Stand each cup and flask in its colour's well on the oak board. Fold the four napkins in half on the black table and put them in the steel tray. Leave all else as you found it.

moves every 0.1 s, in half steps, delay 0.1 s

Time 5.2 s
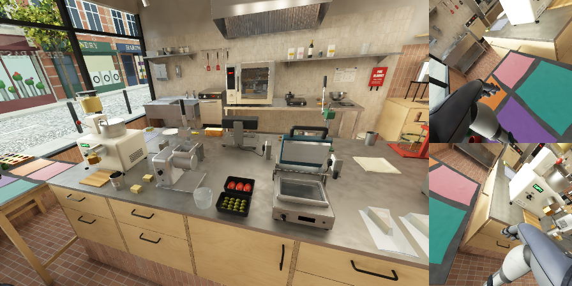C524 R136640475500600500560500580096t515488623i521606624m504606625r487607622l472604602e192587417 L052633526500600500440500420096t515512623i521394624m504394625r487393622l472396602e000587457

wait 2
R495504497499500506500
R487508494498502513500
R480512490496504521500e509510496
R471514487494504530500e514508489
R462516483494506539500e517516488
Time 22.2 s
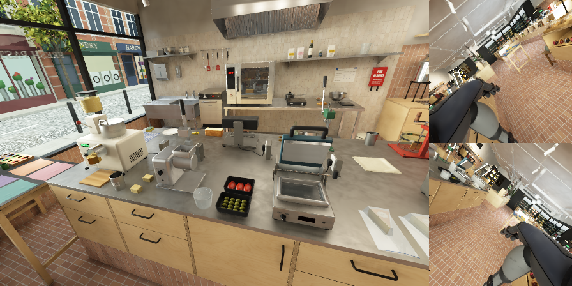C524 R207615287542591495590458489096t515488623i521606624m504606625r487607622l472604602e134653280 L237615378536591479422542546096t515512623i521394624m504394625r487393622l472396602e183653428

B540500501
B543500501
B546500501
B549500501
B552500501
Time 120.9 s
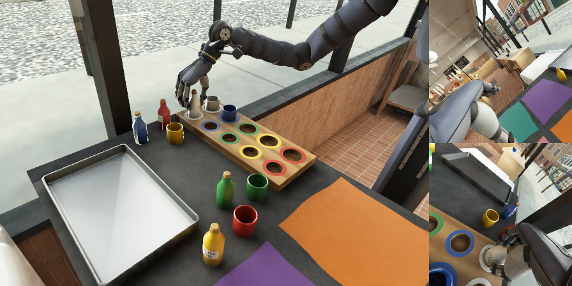C537 R488605436500600500420500440032t515522624i521569626m504569625r487563622l472565609e579577476 L605542294463591480580542543096t515512623i521394624m504394625r487393622l472396602e676580315

Rt500511498
Rt500509498i499494499
Rt500507499i499495499
Rt500504500i500497500m500498500
Rt500501500i501500500m500500501
Rt500499500i500501500m500502500r500502500l500502500
Rt500498500i500503500m500503500r500503500l500503500
Rt500496500i500504500m500504500r500505500l500505500
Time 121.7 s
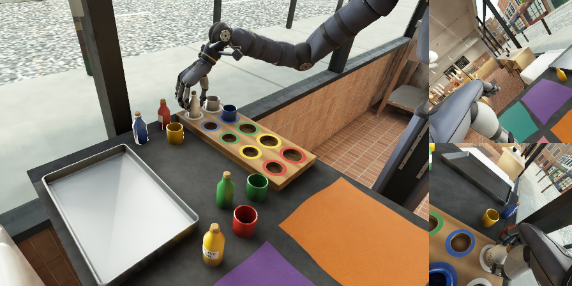C537 R488605436500600500420500440036t515521625i522571626m504572626r487564622l472567609e579577476 L605542294463591480580542543096t515512623i521394624m504394625r487393622l472396602e676580315

Rt500493500i500508500m500507500r500511500l500511500
Rt500495500r500512500l500513500
Rr500510500
Ri499500500
hold
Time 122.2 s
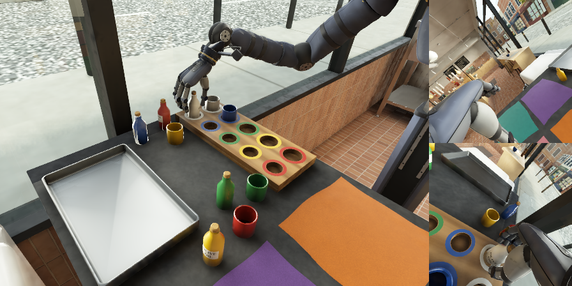C537 R488605436500600500420500440049t515515625i521579626m504579626r487579622l472581609e579577476 L605542294463591480580542543096t515512623i521394624m504394625r487393622l472396602e676580315

hold
hold
R500490500
R500480500
R500472500
R500468500
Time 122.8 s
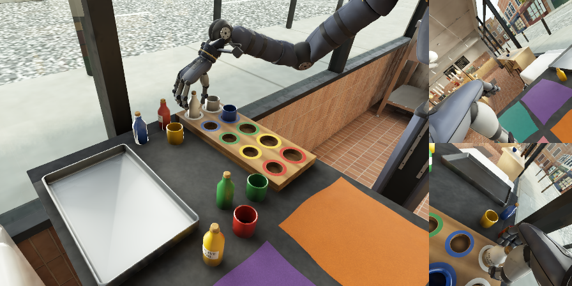C537 R488602436500600500420500440048t515515625i521578626m504579626r487579622l472581609e578576476 L605542294463591480580542543096t515512623i521394624m504394625r487393622l472396602e676580315

R500464500e490496499
R500458500
R500446498
R496438496t500499500i500502500m500501500r500501500l500501500
R477446483
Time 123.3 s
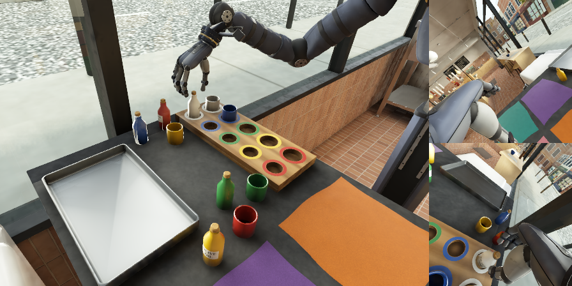C537 R487588436499600500420499440049t515515625i521578626m504579626r487579622l472581609e573573476 L605542294463591480580542543096t515512623i521394624m504394625r487393622l472396602e676580315

R456464466t500497500i500503500m500503500r500503500l500503500
R439480453i500503500r500503500
R429494444t500497500i500503500m500503500r500503500l500503500
R427500442t500497500i500503500m500503500r500503500l501503500
R429500442t500496500i500504500m500504500r500504500l501504500
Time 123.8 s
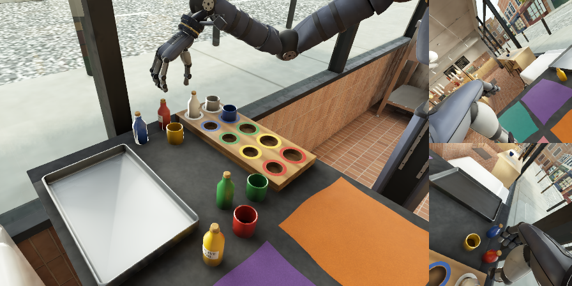C537 R471583423501600500420500440057t515511625i521583626m504583626r487583622l472586609e558564464 L605542294463591480580542543096t515512623i521394624m504394625r487393622l472396602e676580315

R431500442t500496500m500504500r500504500l501501500
R433500444t500496500i500504500m500504500r500504500l500503499
R441504453
R454512463
R470524474
